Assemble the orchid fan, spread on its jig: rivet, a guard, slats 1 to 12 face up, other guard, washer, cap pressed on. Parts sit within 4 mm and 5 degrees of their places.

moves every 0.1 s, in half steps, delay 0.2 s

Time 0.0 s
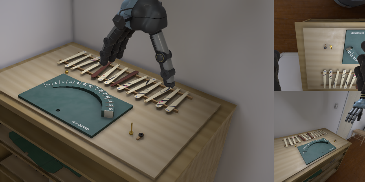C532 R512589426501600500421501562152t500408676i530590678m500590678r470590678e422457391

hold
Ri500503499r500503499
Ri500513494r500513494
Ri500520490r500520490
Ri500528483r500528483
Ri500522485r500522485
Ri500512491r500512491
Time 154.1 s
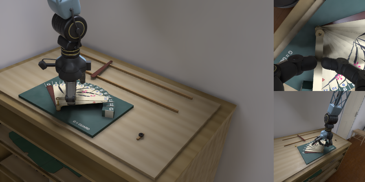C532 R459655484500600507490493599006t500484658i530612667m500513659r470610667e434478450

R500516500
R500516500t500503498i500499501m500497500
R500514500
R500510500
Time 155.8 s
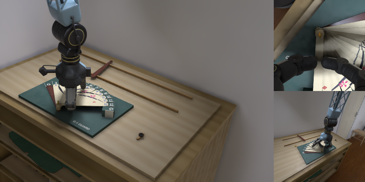C532 R459661483500600507492493599006t500484657i530611668m500513660r470610667e437482452

Rt500502499m500498499
Rt500499500m500499500
Rm500501500
hold
Rt500498500m500502500
Rm500502500
Rt500497500m500505500
Rm500504500
Rt500498500
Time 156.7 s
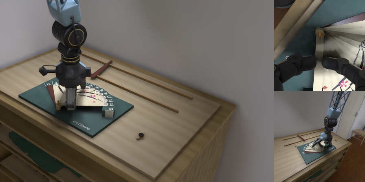C532 R459661483500600507492493599009t500482657i530611668m500515660r470610667e437482452

Ri500503498r500503498
R500496500
R500492500
R501486503500504500500i500505496r500505497
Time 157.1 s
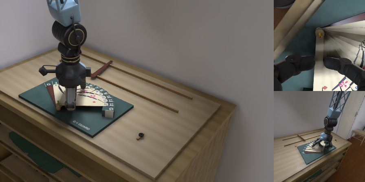C532 R459661483500600507492493599015t500480657i530612667m500518660r470612667e437482452

R503480508500512500500i500508494r500508495
R506474525500526500500i500509493r500508494
R511472547500544500500i500507494r500506495
R518476570498556499500r500503497
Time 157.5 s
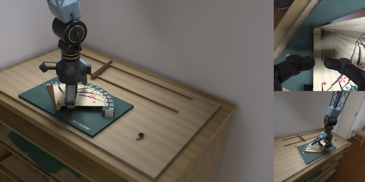C532 R459658485500600507497493600015t500480657i530619662m500518660r470619662e436480452

R522482590497562501500r500505496
R524488604498564499500i500502499
R527494608498564499500r500504496e440532589
R527500608498562499500e440540589
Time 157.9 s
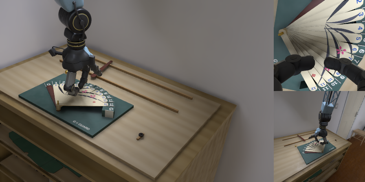C532 R463653499502600506536494593015t500480657i530624658m500518660r470622659e426480461

R527502608498562499500e445546585
R525502607501562498500i500501499e446550581
R525500607501562498500i500502498e451554576
R527500608501562498500
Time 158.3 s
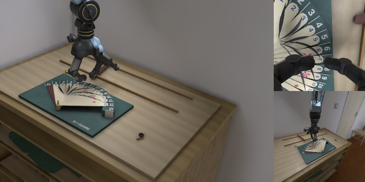C532 R468653518503600503569496572015t500480657i530623658m500519660r470624657e415487478

R529500608498562499500
R527502608500562500500
R525504607501564498500
R526508605501564498500
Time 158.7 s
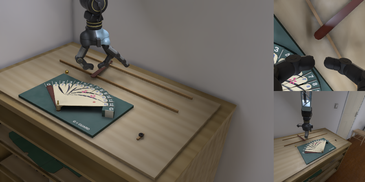C532 R473653540504600501593496536015t500480657i530623659m500519660r470625657e406500493

R526512605501562498500
R525520598501560498500
R523522582503556499500
R515522558503544499500
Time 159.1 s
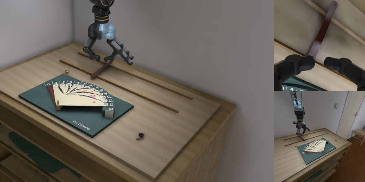C532 R478654564503600498599496487015t500480657i530623659m500519660r470625657e402517505

R510516536503528499500
R504510515503514499500
R502504505
hold
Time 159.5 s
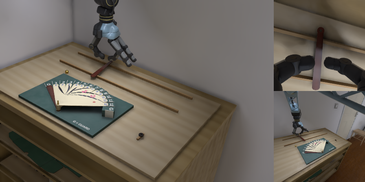C532 R481658575503600498592496461015t500480657i530623659m500519660r470625657e403531511

hold
R500516496
R499532493500500500500
R499540493
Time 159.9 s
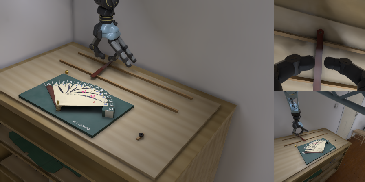C532 R481659575503600499592497460015t500480657i530623659m500519660r470625657e403532511

R499532497
R501522498
R501512498t500501500i500502498m500498500
R501506498t500505500m500495500
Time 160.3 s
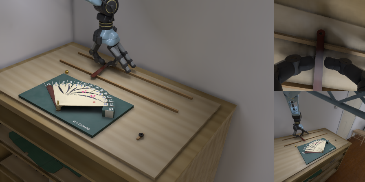C532 R481666574503600499592497460015t500480657i530623659m500519660r470625657e404535512

hold
R500502500497500496500m500495500
R500500500496500494500t500499500m500498499r500499501
R499494502497500492500t500501499i500500499m500495497r500495504
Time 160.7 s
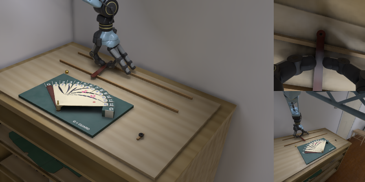C532 R481667574503600499592497460010t500483658i530622659m500516660r470625657e405536512

R498488499498500495500i500498502r500494505
R499474497499496497500t500503499i500497502m500495498r500493506
R498464490498490499500t500504498i500498501r500494505
R493452472500474500500i500498502m500495498r500492506e484442486
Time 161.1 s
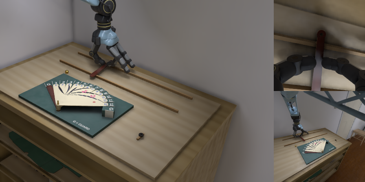C532 R481665574507600497591492460008t500482658i530618663m500514659r470620661e401536513

R486452449500456500500t500505498i500499500m500493497r500492506
R483450423500444500500i500499500m500492496r500492505
R479456404499440502500t500505498i500497502m500491495r500492505
R476466391499440502500i500492505m500490494r500492505
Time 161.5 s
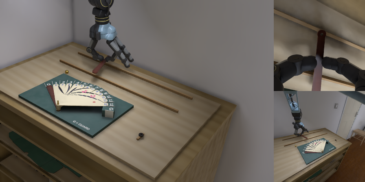C532 R479656567509600499598491481007t500483657i530613666m500514661r470611667e399525510

R472476390499440502500t500505497i500492505m500489494r500492505
R473488388499440502500i500492505r500493504
R475496389498440504500i500493504
R475500389496440503500t500505498i500494503r500497501
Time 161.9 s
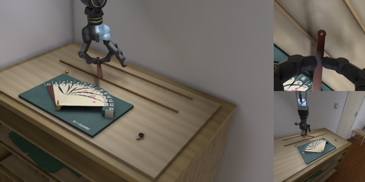C532 R474650546509600503597491523007t500484657i530606671m500514661r470602673e401503498

R473500388497440501500r500497501
R472498390499440502500i500496502r500497501
R475498389498440504500i500496502r500497501
R477498390498440504500
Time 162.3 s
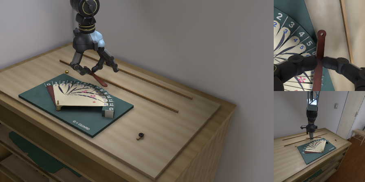C532 R469650524507600505579491561007t500484657i530599674m500514661r470597675e409489483

R475500389499440502500
R474500391499440502500
R475504393499440502500
R477512407498444504500
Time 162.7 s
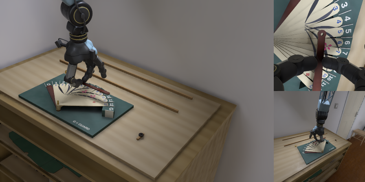C532 R464650501504600507546492588007t500484657i530596676m500514661r470595676e420479466

R483518423499452502500
R488518450499466502500
R492516474499482502500
R497508492t500504499i500499500m500488493
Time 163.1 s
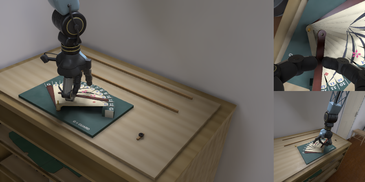C532 R460653484501600508511492599007t500484657i530596676m500514661r470595676e430476451

hold
R502500501498500499500
R500500500
hold
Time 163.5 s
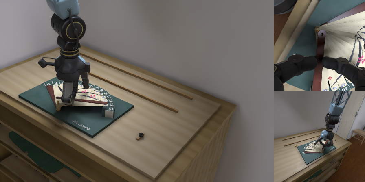C532 R459654482500600507506493600007t500484657i530594676m500514661r470595676e433477449

hold
R501500498509498500500
R501502498516498499500e535500448
R501502494521498499500
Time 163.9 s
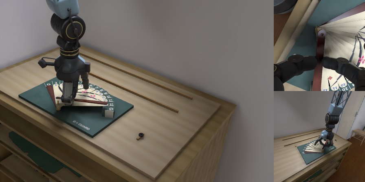C532 R459654482501600507506493600007t500484657i530595676m500514661r470595676e432477450

R498500495521498499500
R499500497521498499500
R500502496520498500500
R501502498518498500500
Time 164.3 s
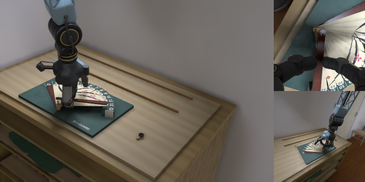C532 R459655481502598520504480598007t500484657i530595676m500514661r470595676e441477438

hold
hold
hold
R500500500502500501500
